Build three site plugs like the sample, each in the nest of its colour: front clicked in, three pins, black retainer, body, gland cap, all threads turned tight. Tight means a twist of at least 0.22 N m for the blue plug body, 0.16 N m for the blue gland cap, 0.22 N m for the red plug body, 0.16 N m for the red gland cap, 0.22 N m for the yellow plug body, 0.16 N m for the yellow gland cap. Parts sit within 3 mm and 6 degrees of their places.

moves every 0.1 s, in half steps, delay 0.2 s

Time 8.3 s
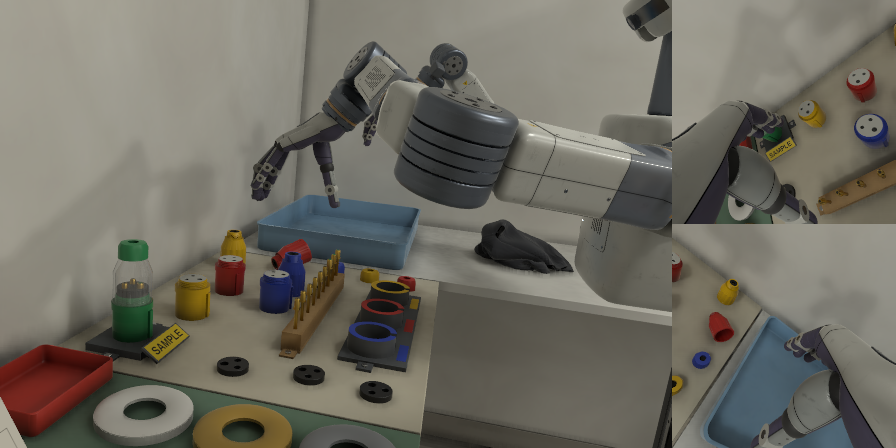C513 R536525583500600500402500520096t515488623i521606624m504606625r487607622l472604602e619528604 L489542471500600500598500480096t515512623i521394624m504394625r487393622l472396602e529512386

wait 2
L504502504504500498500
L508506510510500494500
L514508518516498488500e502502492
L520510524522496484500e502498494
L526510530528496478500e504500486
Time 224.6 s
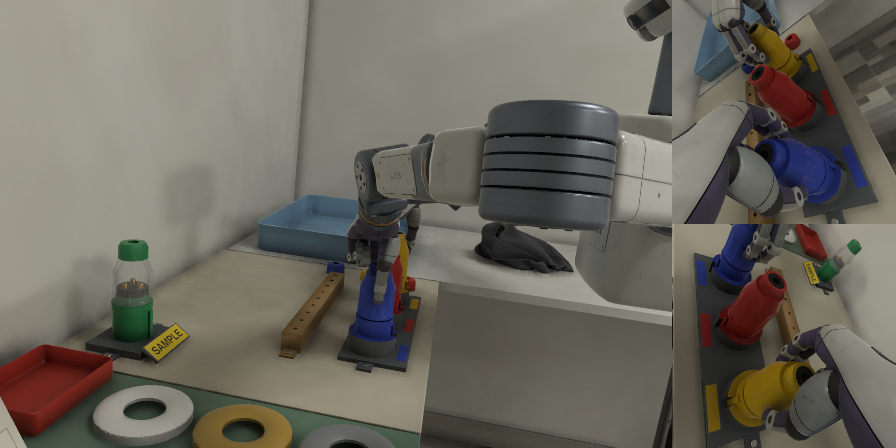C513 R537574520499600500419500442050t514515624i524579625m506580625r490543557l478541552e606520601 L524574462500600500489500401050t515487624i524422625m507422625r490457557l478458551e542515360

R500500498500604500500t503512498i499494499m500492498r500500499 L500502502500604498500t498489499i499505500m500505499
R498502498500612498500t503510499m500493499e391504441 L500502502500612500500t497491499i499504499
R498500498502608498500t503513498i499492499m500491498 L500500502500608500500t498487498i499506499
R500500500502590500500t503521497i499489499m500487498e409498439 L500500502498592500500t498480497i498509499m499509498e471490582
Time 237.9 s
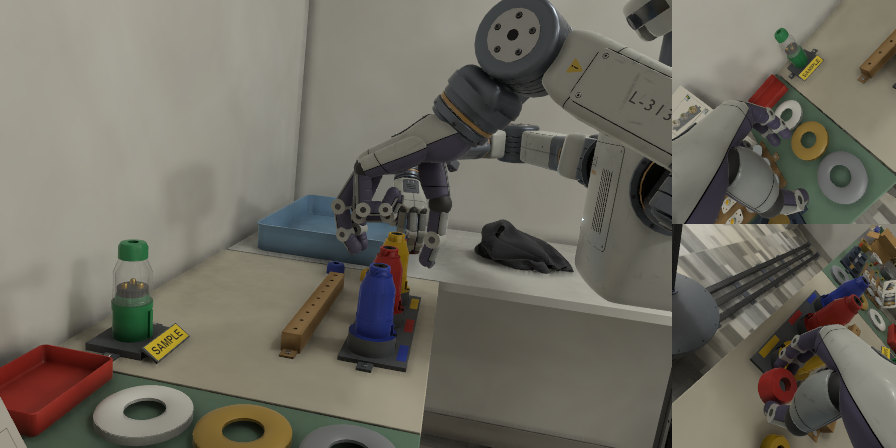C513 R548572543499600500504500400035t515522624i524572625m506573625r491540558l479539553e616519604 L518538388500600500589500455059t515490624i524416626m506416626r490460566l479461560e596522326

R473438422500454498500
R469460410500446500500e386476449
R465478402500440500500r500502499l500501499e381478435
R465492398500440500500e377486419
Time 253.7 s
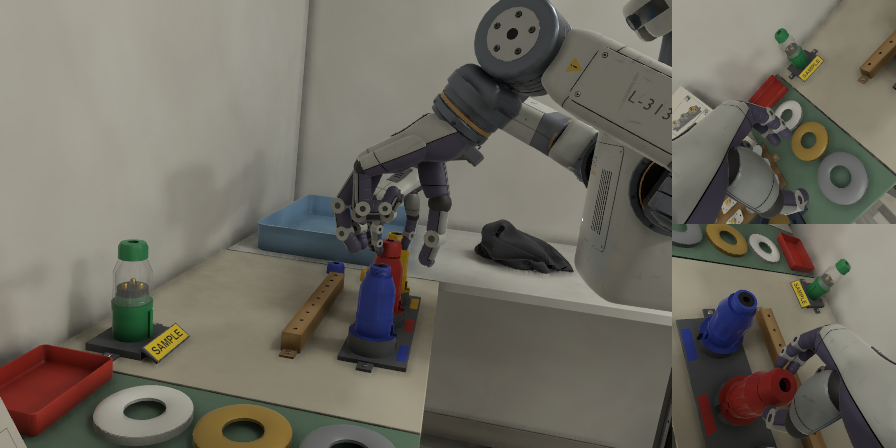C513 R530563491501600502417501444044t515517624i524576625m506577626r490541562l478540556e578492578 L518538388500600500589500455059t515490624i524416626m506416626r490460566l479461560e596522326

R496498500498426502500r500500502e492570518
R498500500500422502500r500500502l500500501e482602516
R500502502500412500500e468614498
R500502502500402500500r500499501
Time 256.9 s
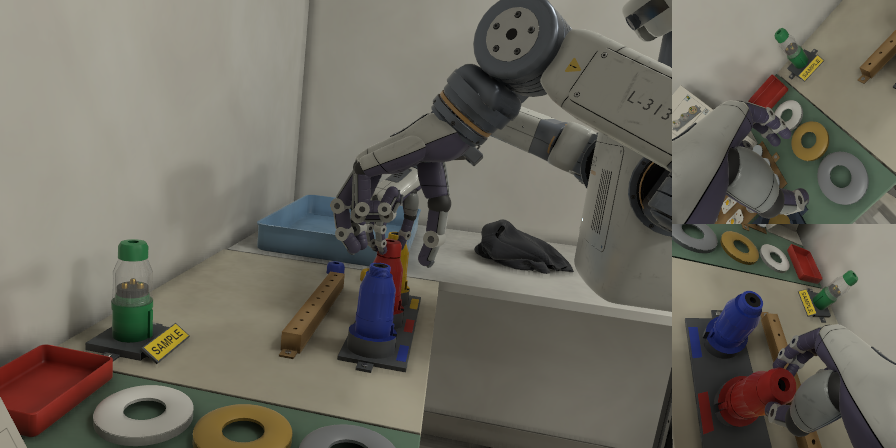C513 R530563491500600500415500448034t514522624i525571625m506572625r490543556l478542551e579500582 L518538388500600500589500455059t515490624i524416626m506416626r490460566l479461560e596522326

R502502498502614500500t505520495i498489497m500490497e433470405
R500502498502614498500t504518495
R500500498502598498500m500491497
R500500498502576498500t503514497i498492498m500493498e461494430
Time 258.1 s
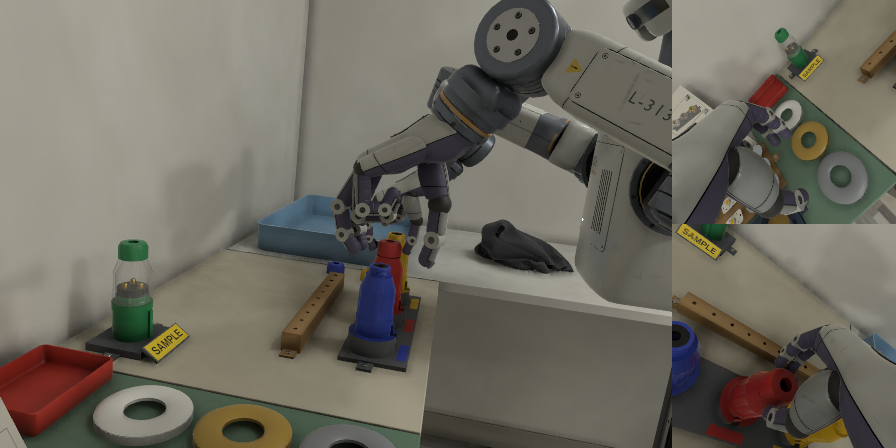C513 R530563490500600500402500522045t514517624i524577626m506577625r490543556l478542551e565494563 L518538388500600500589500455059t515490624i524416626m506416626r490460566l479461560e596522326

R500500502500398502500r500499504e555510560
R498500502500410500500r500497504l500500503
R498498500500416500500r500498503
R498498500498422500500r500499503l501500502
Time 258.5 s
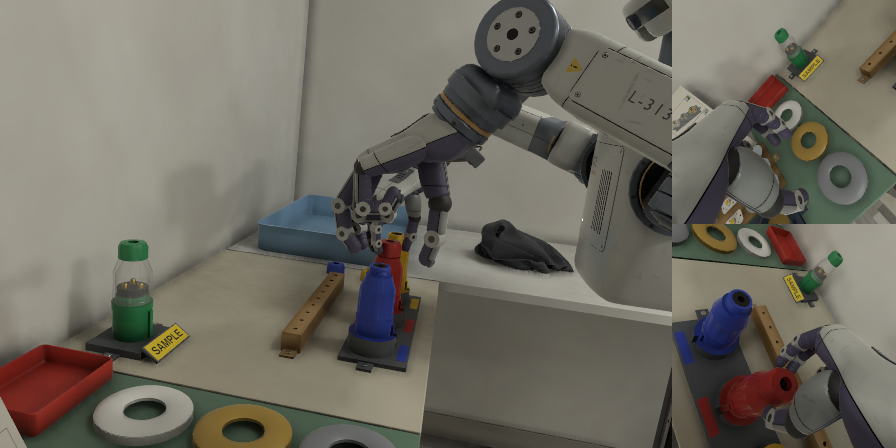C513 R531563491500600501414501450045t515517624i524576625m506577625r490541561l478539555e577498579 L518538388500600500589500455059t515490624i524416626m506416626r490460566l479461560e596522326

R496500500498424500500e500544514
R498500500498424500500l500500502e486574506
R498500500500416500500r500501502l500500502e474604498
R500502502500404500500e462608480
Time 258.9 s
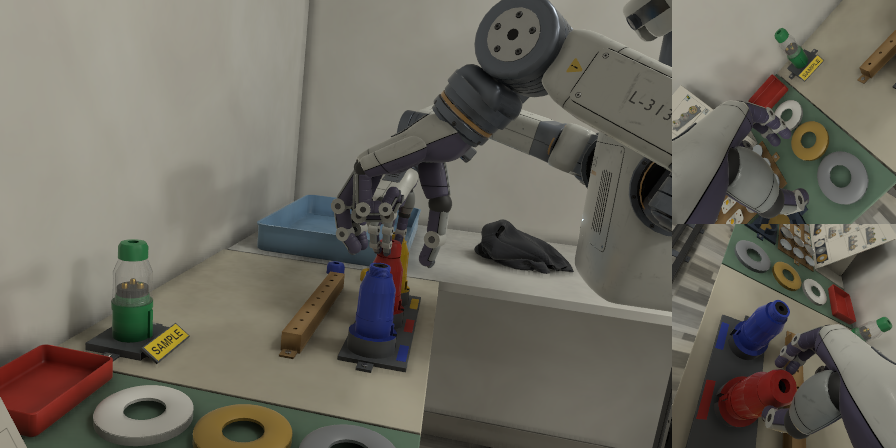C513 R530563491500600501453501412045t515517624i524576625m506577625r490539564l479539558e579503584 L518538388500600500589500455059t515490624i524416626m506416626r490460566l479461560e596522326

R500502502500394500500
R500502500500386500500
R500500498500382502500
R500500496502382500500t500501500i500499500m500498500e435500413
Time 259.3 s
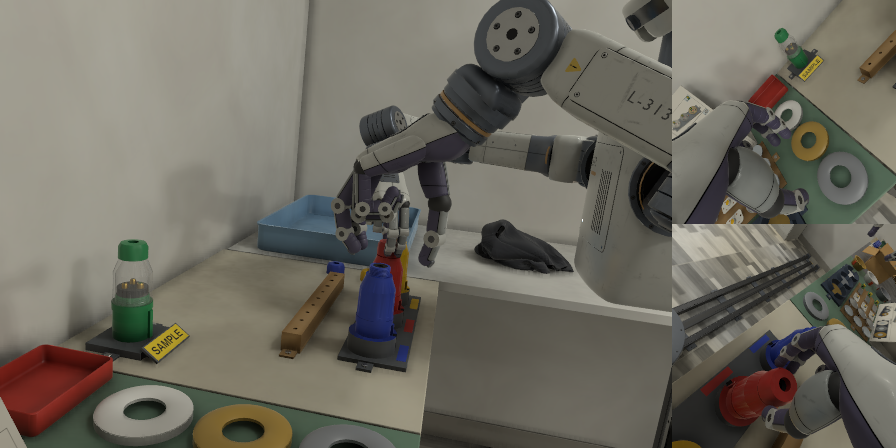C513 R530563491500600500519500402045t515517624i524576625m506577625r490540566l478539559e572521580 L518538388500600500589500455059t515490624i524416626m506416626r490460566l479461560e596522326

R498500498502396500500t500505500i500495500m500495500e445480420
R498500500502414500500m500495500
R500500500502446502500t500505500i500495500m500495500
R500500500502476502500t500510498i499495499m500495498
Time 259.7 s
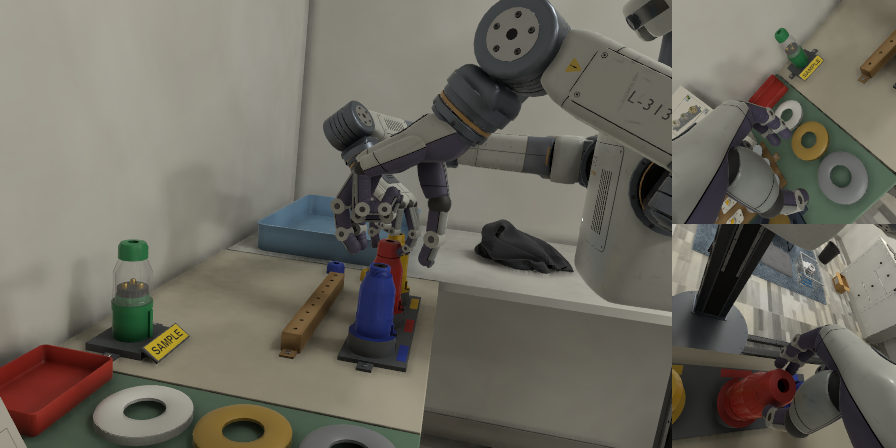C513 R530563491500600500582499442040t515519624i524574625m506574625r490540566l478539559e560523564 L518538388500600500589500455059t515490624i524416626m506416626r490460566l479461560e596522326

Rt502531491i498486497m500486495r500500497l501500498
Rt504548479i497477492m499478490
Rt505549476i497475491m499476489r500500497l501500497
R500500500500506500500t504547478r500500497l501500497
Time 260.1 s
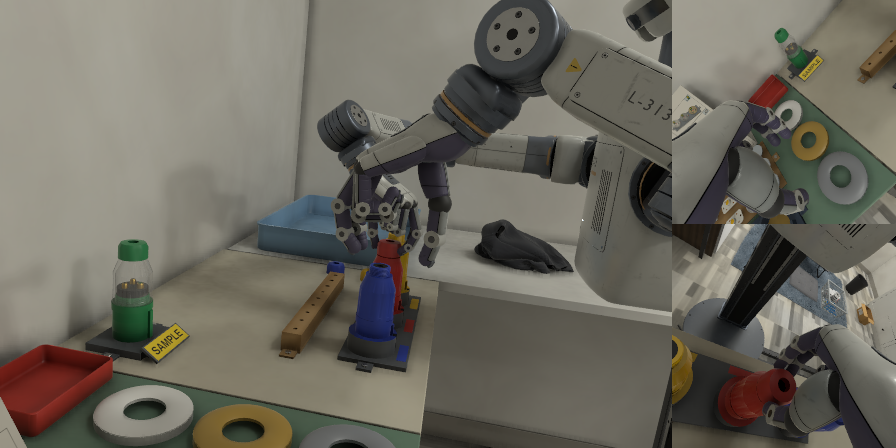C513 R530563491500600500590500457035t516521624i524571625m506572625r490540565l479539559e557522559 L518538388500600500589500455059t515490624i524416626m506416626r490460566l479461560e596522326

R500500500500528500500t503543481i497477493m500477491r500500497
R500500498500554500500t502538485i498480494m500480493r500500497l500500498e524498542
R500500498500584500500t501531490i498484496m500484495r500500497l500500498
R500500500500606500500t500523494i499488498m500488497l500500498e555492582
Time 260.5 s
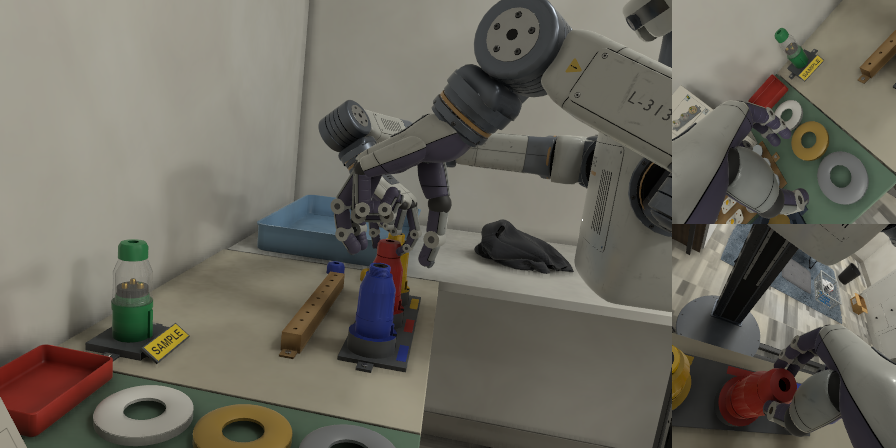C513 R530563491500600500587500451033t516523624i524571625m505571625r490540561l479539555e558523560 L518538388500600500589500455059t515490624i524416626m506416626r490460566l479461560e596522326

R500500500498616500500t500516496i499491498m500491497r500501497l500501498
R500500500498614500500t500512497i499493499m500493498l500501498
R500500498498610500500t500509498i499495499m500494498e557464559
R500500498500606502500t501512498m500493498r499501499l500501499e552420542
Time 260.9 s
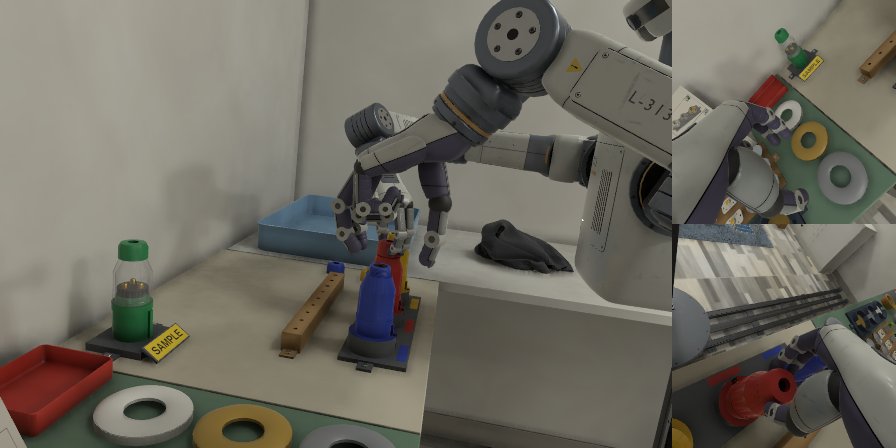C513 R530563491500600501527501404035t515521624i525571625m506572625r491540558l479540553e568521575 L518538388500600500589500455059t515490624i524416626m506416626r490460566l479461560e596522326

R500498500500596502500t502520496i498491498m500490497r499502500e542396522
R500498500498584500500t503531491i498486496m499485495l500501500
R500500500498580498500t504536487i497483495m499482493r500501500e514436494
R500500500498580498500t504535488i498483495m499482494r500501499
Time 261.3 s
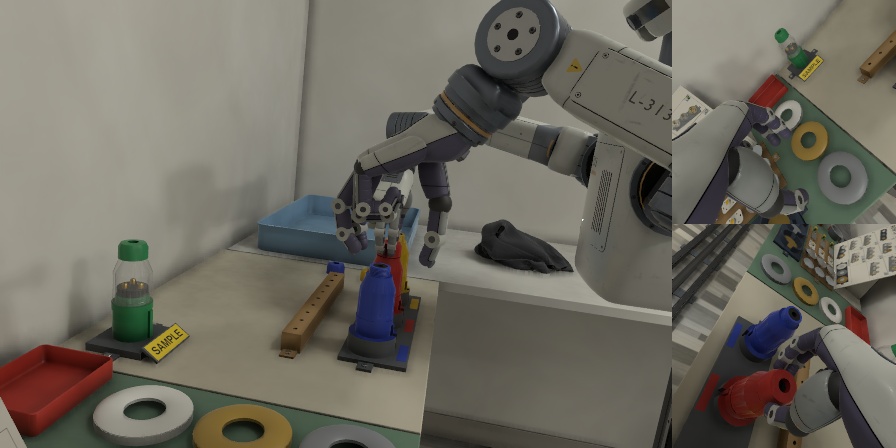C513 R530563491500600501465501406035t514521624i524571625m506572625r490541557l478541551e578508584 L518538388500600500589500455059t515490624i524416626m506416626r490460566l479461560e596522326

R500500498500582500500t504533489
R500500498500582500500t504532490i498484496m500483494l500500499
R500500500500592500500t504528491i498486496m500485495
R500500500500604500500t504524493i498489497m501487496e447472428
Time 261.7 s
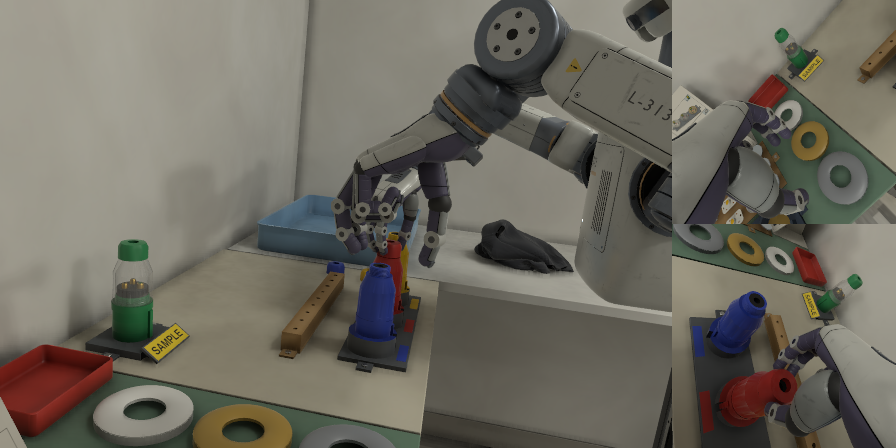C513 R530563491500600500416501445034t514522624i524570625m505572625r490543556l478541551e579498581 L518538388500600500589500455059t515490624i524416626m506416626r490460566l479461560e596522326

R500500498502614500500t503519495i498490498m500489497
R500500498502616500500t502518496i498491498m500490497e435472395
R500500498500602498500t502517496
R500500500500580498500t502515497i499492499m500491498
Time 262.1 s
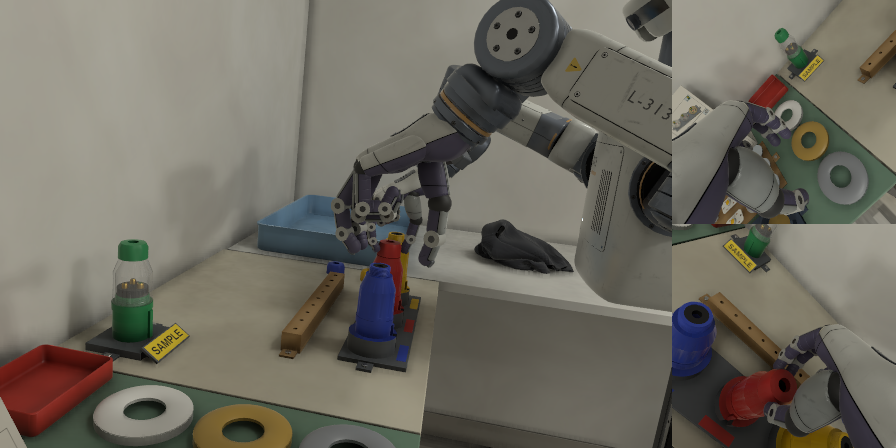C513 R530563491500600500401500515035t515521624i524571625m506572625r490543556l478541551e570493569 L518538388500600500589500455059t515490624i524416626m506416626r490460566l479461560e596522326

R500500500502550498500t501507499i500497499m500496499
Rt501500500i500501500m500501500
R502500498500488498500t500498500i500503500m500503500
R502500498500456500500t500496500i500505500m500505500e520496534
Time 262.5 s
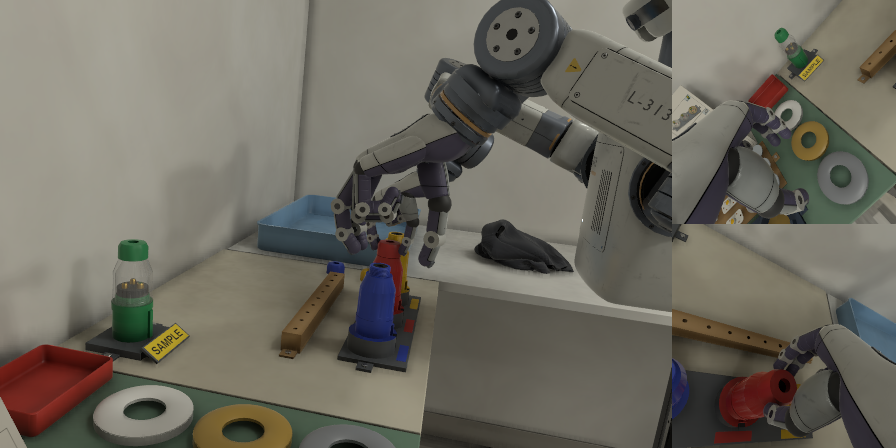C513 R530563491500600500419500559036t514520624i524571625m506572626r490543556l478541551e562491555 L518538388500600500589500455059t515490624i524416626m506416626r490460566l479461560e596522326

R502500500500422500500i500504500
R500500502500398500500t500497500m500502500r500500501l500500501e551514588
R500500502500388500500r500498503l500499503
R502500502500386500500t501500500m500499500r500497504l501497504e563526591
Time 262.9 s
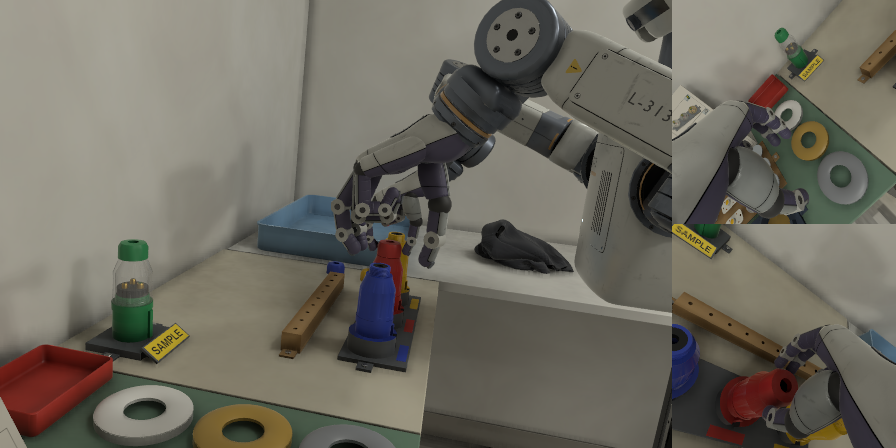C513 R530563490500600500403500526045t514517625i524576625m506577626r490543556l478541551e565491561 L518538388500600500589500455059t515490624i524416626m506416626r490460566l479461560e596522326

R500500502498396500500r500499504l501498505e557512567
R500500500498410500500t500501500r500499503l501500503
R498498500498418500500t500501500l501500502
R498500500498424500500r500500502l500500502
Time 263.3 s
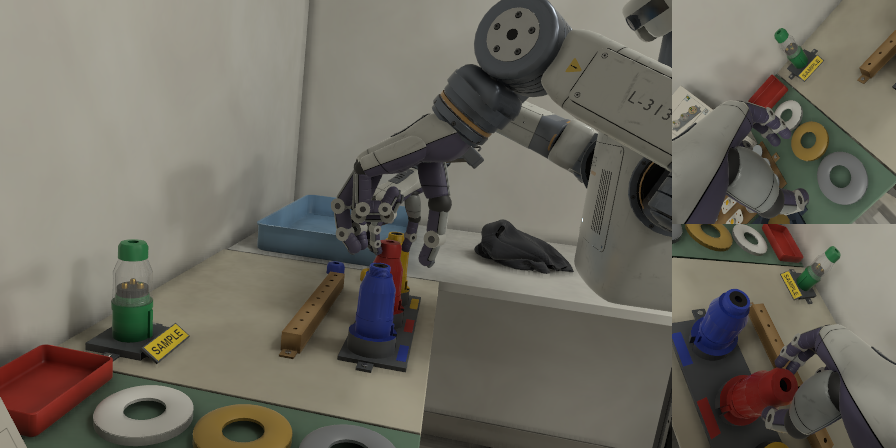C513 R530564491501600501412501453045t515516624i524576625m506576626r490541561l478539555e576495578 L518538388500600500589500455059t515490624i524416626m506416626r490460566l479461560e596522326

R496498502498426500500r500500502
R498500500498428502500r500500502l500500502e494564516
R498500500500420502500r500500502e478598506
R500502500500408500500r500500502l501500502e466616492
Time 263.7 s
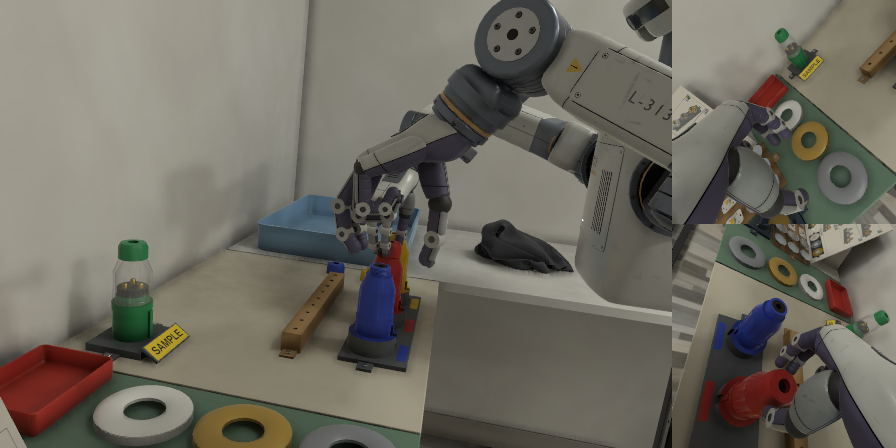C513 R530563491500600501448501414044t515517624i524576625m506576626r490541563l478539558e580499583 L518538388500600500589500455059t515490624i524416626m506416626r490460566l479461560e596522326

R500502502500400500500r500500502
R500502500500390500500
R500500498500384500500
R500500498500382500500
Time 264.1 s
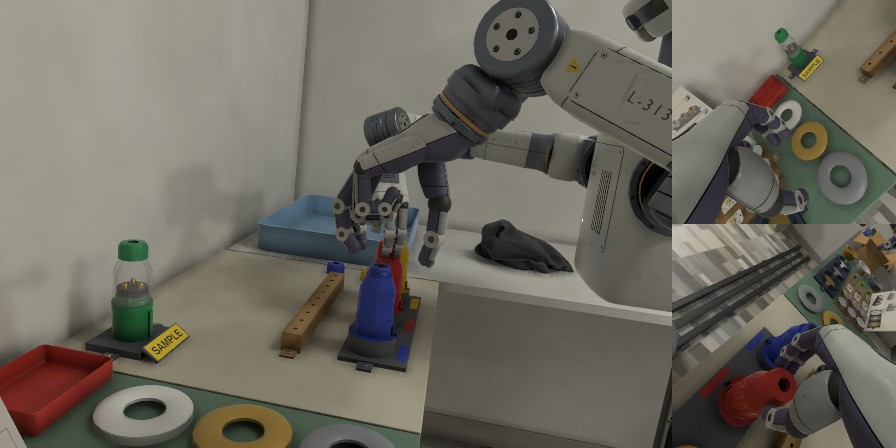C513 R530563491500600500510500401044t515517624i524576625m506576626r490540566l479539560e574518581 L518538388500600500589500455059t515490624i524416626m506416626r490460566l479461560e596522326

R498502498502388500500t500505500i500495500m500494500e439494415
R500500500502406500500
R500500500502432500500t500505500i500495500m500494500e466486446
R500500500502464502500t500504499i499498500m500498499
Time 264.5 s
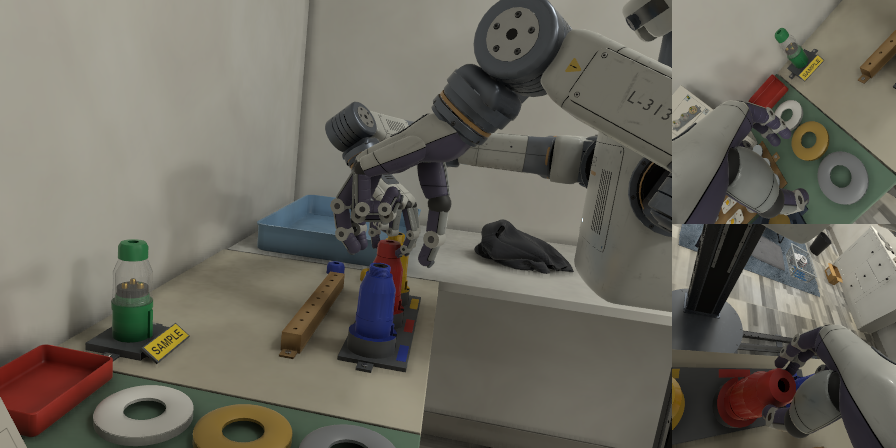C513 R530563491500600500578499438040t515519625i524574626m506573626r490540566l479539560e561523566 L518538388500600500589500455059t515490624i524416626m506416626r490460566l479461560e596522326

Rt501525493i498489497m500489495r500500498l500500498
Rt503543483i497479494m500480491r500500497l500500497
Rt505551475i497474491m499475488l501500497
Rt505549476r500500497l501501497
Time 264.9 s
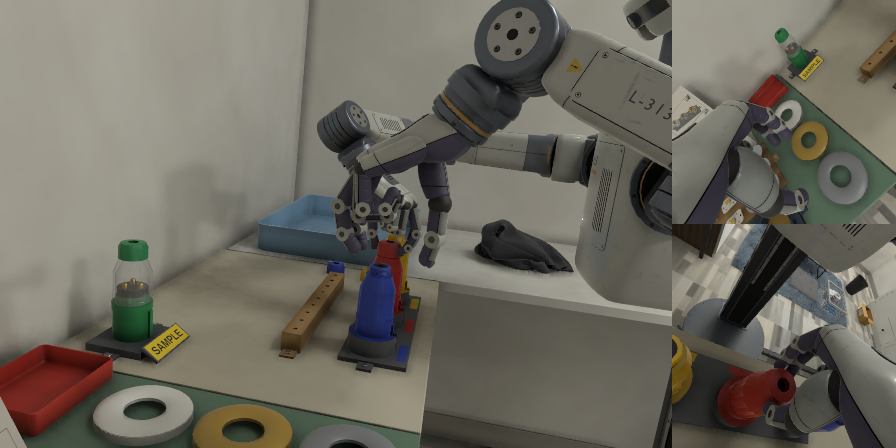C513 R530563491500600500591500458035t516521624i523571625m506571625r490540565l479539559e557521559 L518538388500600500589500455059t515490624i524416626m506416626r490460566l479461560e596522326

R500500500500518500500i497474491m499474489r500500497
R500500500500544500500t503545480i498476492m501477491l500500498
R500500500500574500500t502539485i498479494m502481493r500500497l500500498e533498560
R500500500500600500500t500531490i499484496m503485495l500500498
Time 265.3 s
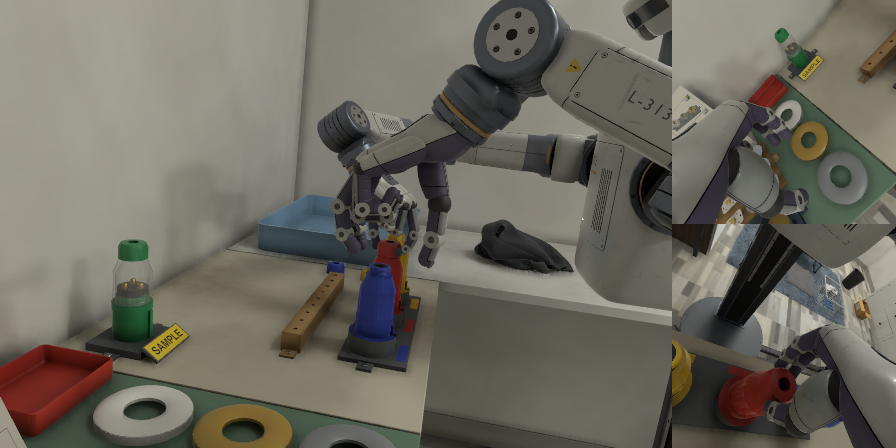C513 R530564491500600500587500450033t516523624i523571625m503570625r490540561l479540555e558521560 L518538388500600500589500455059t515490624i524416626m506416626r490460566l479461560e596522326

R500500500500614500500t500523493i498488497m502488496r500501497l500501498e563488587
R500500500498616500500t500517496i499492498m501491497r500501497l500501498 Le496504500
R500500500498610502500t501512497i499494499m500493498l500501498e561468565
R500498500498602502500t501512498i499495499r499501498e554450548
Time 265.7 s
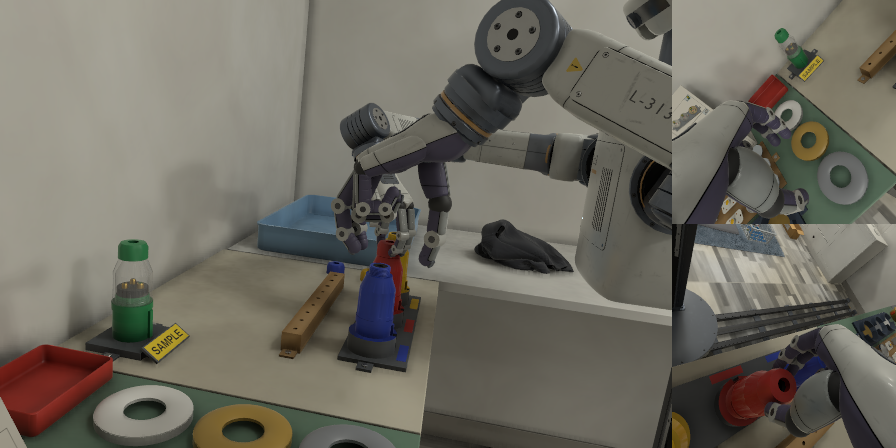C513 R530564491500600501544501410034t514522624i524571625m506571625r490541559l479540553e566520573 L518538388500600500589500455059t515490624i524416626m506416626r490460566l479461560e596522326

R500498500498594500500t502519496i498492498m500490497r499502499l500501499
R500498500498588500500t503529492i498486497m500485495e530442516
R500498500500584500500t505539485i497481494m499480492
R500498498500582500500e506446492
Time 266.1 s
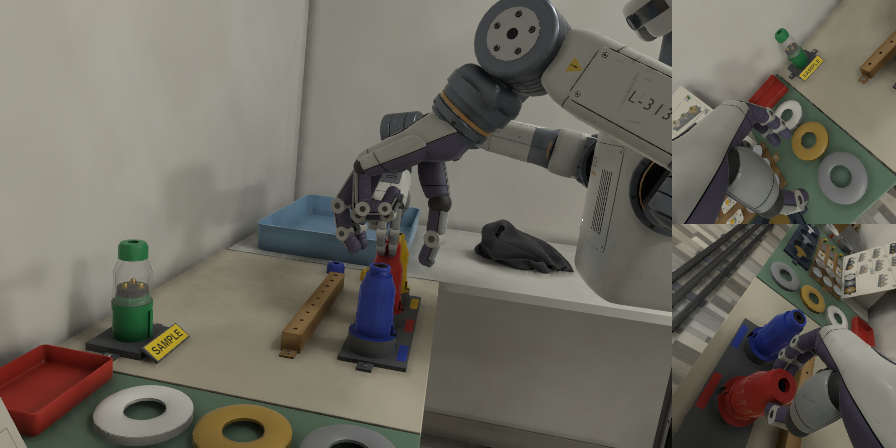C513 R530564491500600500466500406035t513521624i524571625m506572625r490542556l478541551e577512584 L518538388500600500589500455059t515490624i524416626m506416626r490460566l479461560e596522326

R500500498500580500500t506537487i497481495
R500498500500580500500t506535487i497482495m500481493e484464476
R500500500500584500500t506533489i498484496m500482494
R500500498500596500500t505528491i498486496m501485495
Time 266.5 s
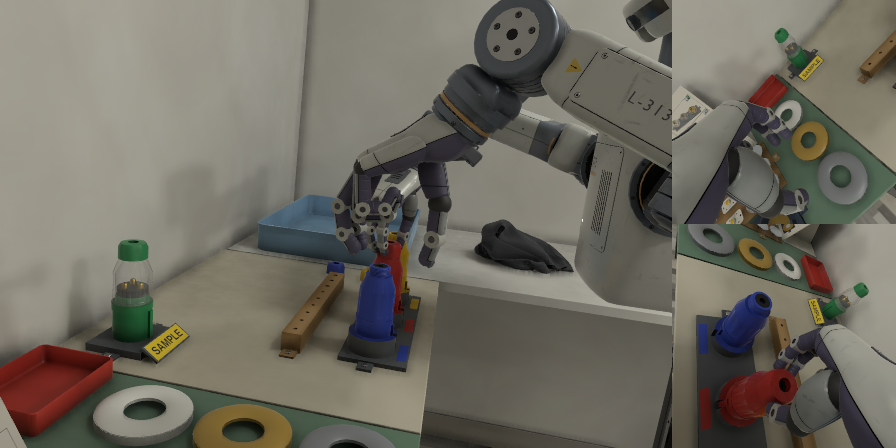C513 R530564491500600501421500439034t513522624i524571625m505571625r490543556l478542551e579502583 L518538388500600500589500455059t515490624i524416626m506416626r490460566l479461560e596522326

R500500498500608500500t504522494i498488497m501488496e441472425
R500500498500616498500t504519495i498490498m501489497
R500500498500612498500t504518496i498491498m500490497e439474399
R500500498502594500500
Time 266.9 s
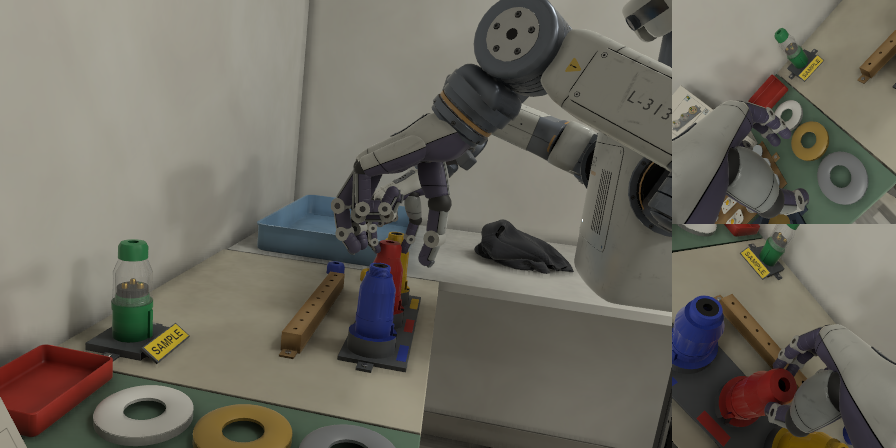C513 R530564491500600500400500503034t514522624i525571625m506572625r490543556l478542551e571497573 L518538388500600500589500455059t515490624i524416626m506416626r490460566l479461560e596522326

R500500500502570500500t506520496i498490498m499488497
R502500500502538498500t509525494i498489498m499486496
Rt511527493i497488497m499485495
Rt511525493
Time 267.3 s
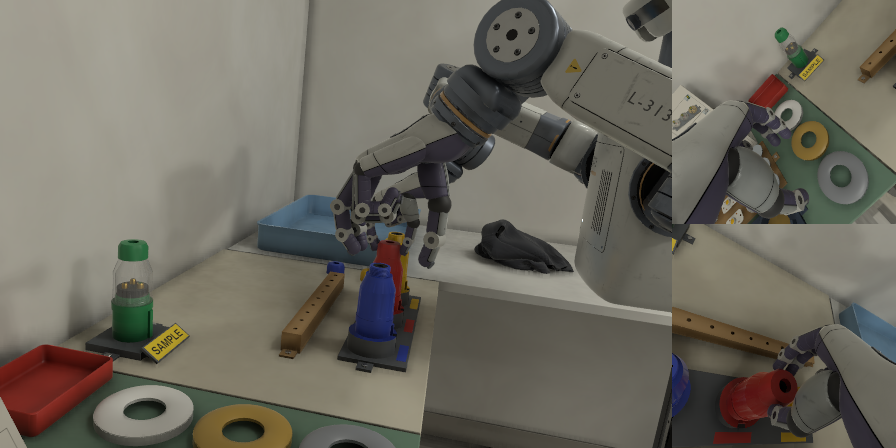C513 R530564491499600500418499557034t510521624i525570625m506572626r490543556l478542551e561494557 L518538388500600500589500455059t515490624i524416626m506416626r490460566l479461560e596522326

Rt511523494i497489497m500487496
Rt510520495i498490497m500488496
Rt504509499i499496499m500495499
Rt499500500i500501500m499500500
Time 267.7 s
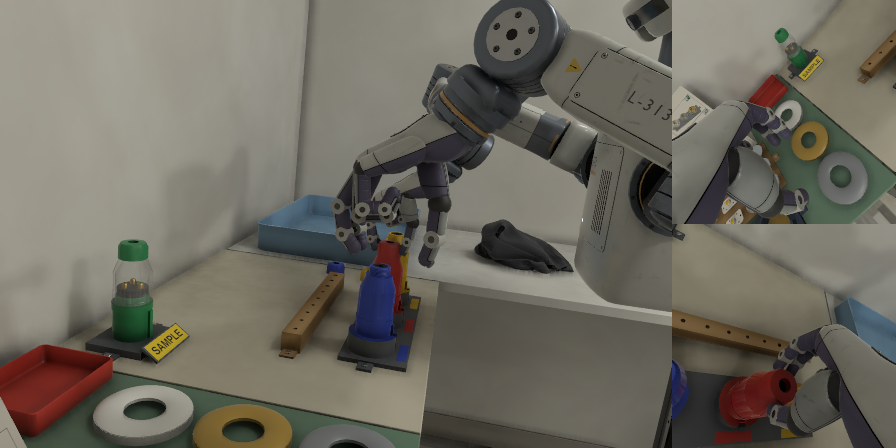C513 R530564491500600501419499559034t511522624i524570625m506572626r490543556l478542551e561494555 L518538388500600500589500455059t515490624i524416626m506416626r490460566l479461560e596522326

Rt499497500i500502500m500502500
Rt500496500i500504500m500504500
Rt502492500i499509500m500508500r500499502l500499501
R500500500t503494500i499509500m500508499r500498506l500499503
Rt503497500i499505500m500503499r500499505l501497504
Rt503500500i499500500r500499503l501498505
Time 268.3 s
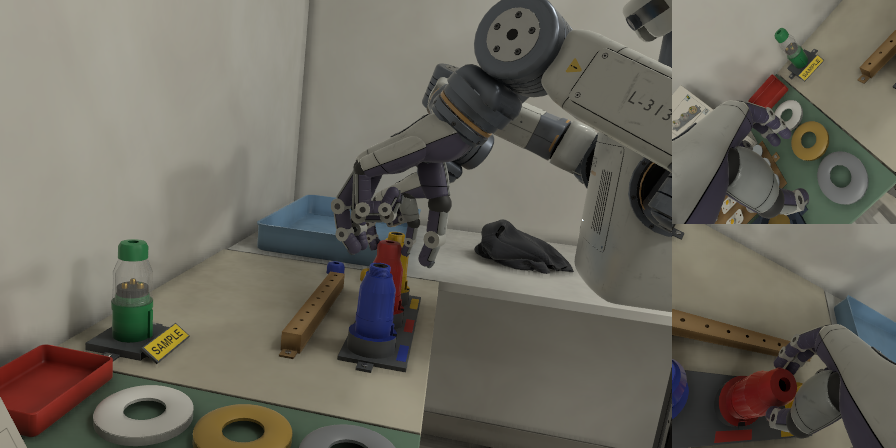C513 R530564491500600501419500559044t511517624i525576625m506577626r490543556l478542551e560494555 L518538388500600500589500455059t515490624i524416626m506416626r490460566l479461560e596522326

Rr500500502l501500503
R500498500r500500502l500500503
R500486500i500499500r500500502l500500503
R500468500t500497500i500502500m500502500r500500502l500500502
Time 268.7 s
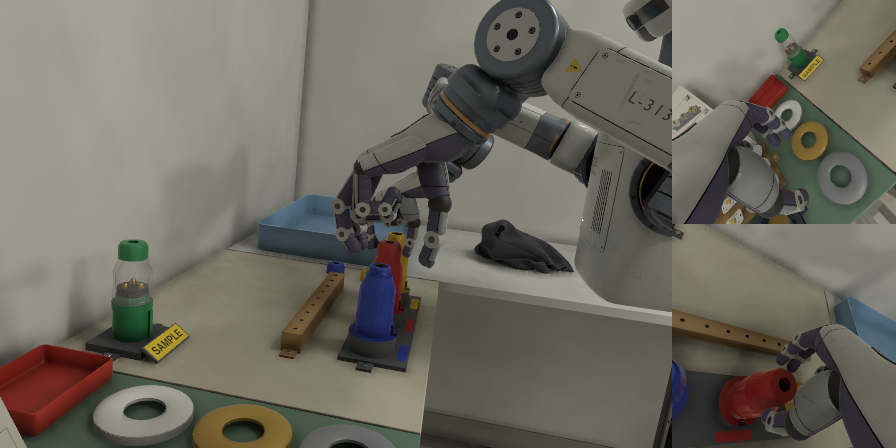C513 R530564491500600501420500559051t514514624i524580625m506580625r490541562l479539556e560494555 L518538388500600500589500455059t515490624i524416626m506416626r490460566l479461560e596522326

R496460512500492500500t500496500i500504500m500504500r500500502l501500502
R492462530500478500500r500500502
R486470556500458500500m500502500
R479478580500438500500r500499501e583512621
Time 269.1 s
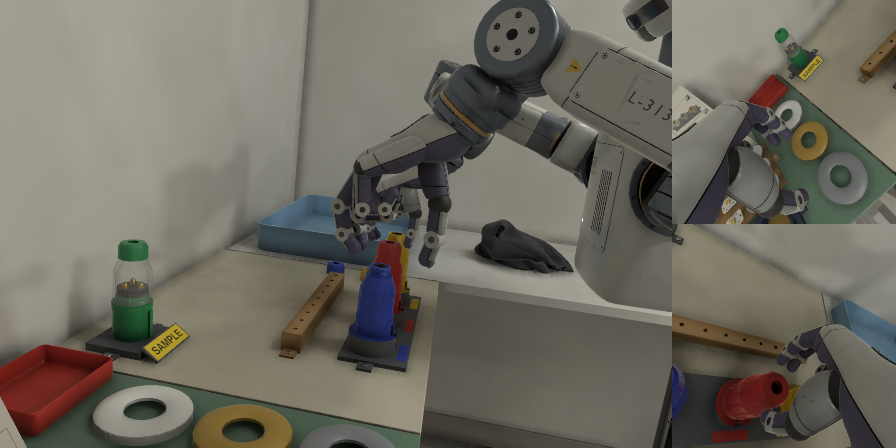C513 R530558491500600501418500558054t515512624i523581626m506581625r490541564l478539559e562492557 L518538388500600500589500455059t515490624i524416626m506416626r490460566l479461560e596522326

R475486596500426500500e605530635
R473490600498422500500e617544627
R473494598500422502500e613552603
R473496594500426502500e601550579
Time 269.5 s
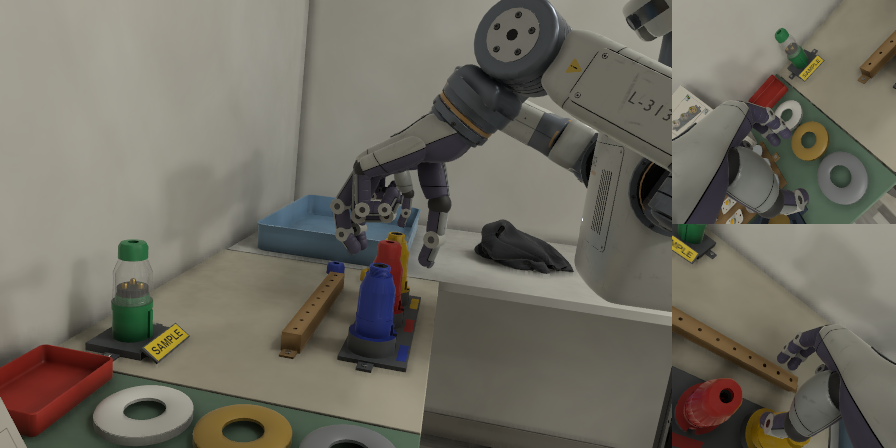C513 R526554506501600501403500522058t515510624i523583626m506583625r490540566l479539560e577494578 L518538388500600500589500455059t515490624i524416626m506416626r490460566l479461560e596522326

R475500590500428502500e584542555
R475500586500432500500e562540539
R475502584500434502500e540538524
R475508584502434502500e518542514
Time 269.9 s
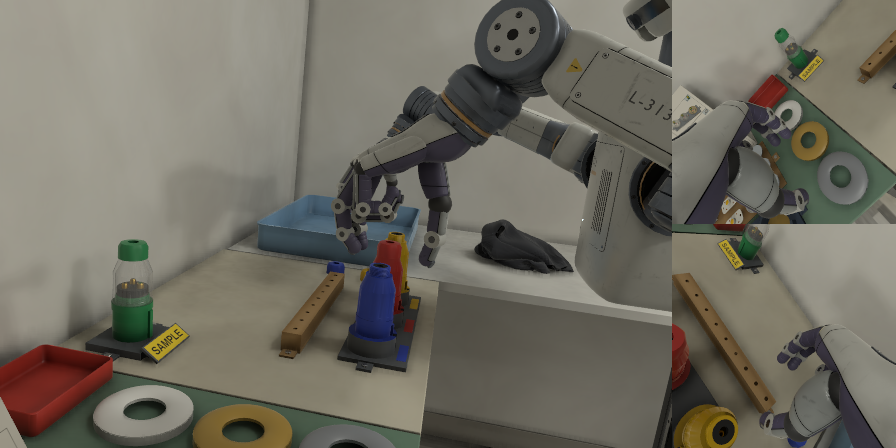C513 R521553525501600500404501471058t515510624i523583626m506583625r490540566l479539560e598503596 L518538388500600500589500455059t515490624i524416626m506416626r490460566l479461560e596522326

R475514586502432502500e502554508
R475528588502428500500e484558500
R475546590500426500500
R477568584500432500500
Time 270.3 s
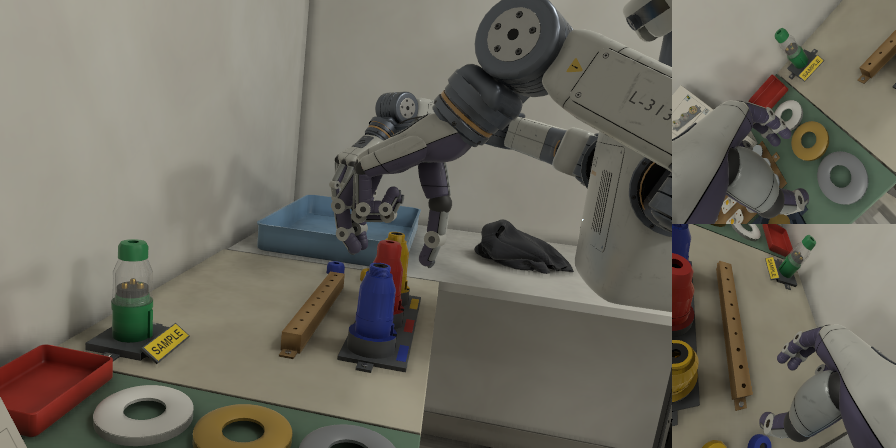C513 R516554542500600500427500431058t515510624i523583626m506583625r490540566l479539560e603512599 L518538388500600500589500455059t515490624i524416626m506416626r490460566l479461560e596522326

R481584568500444500500
R486594550502458500500
R490600534502470500500
R494590520502484502500
